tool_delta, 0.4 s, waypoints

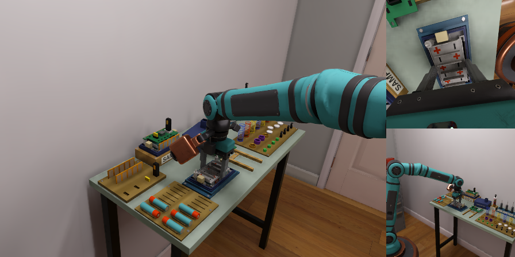R 96 529 771, -1 100 0, 79 1 -61, 68. Camera 1348, 3 45 90, 100 -6 0

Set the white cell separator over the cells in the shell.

R500500500500500500512
